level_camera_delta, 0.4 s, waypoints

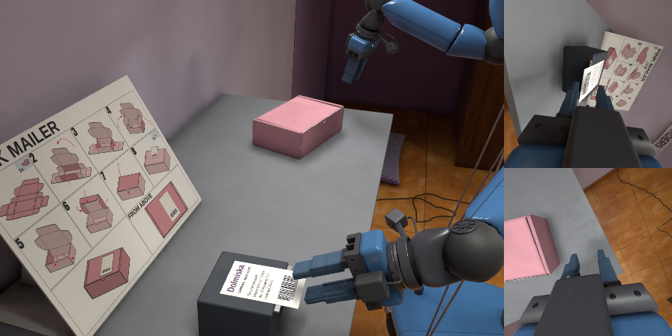R 292 452 1401, -21 97 15, 60 0 80, 36. L 85 482 551, -87 44 23, -42 -90 12, 34. Base. Camera 575, 0 47 88, 100 -1 0

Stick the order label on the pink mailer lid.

R500500500 L487509503501500501500 B500500500
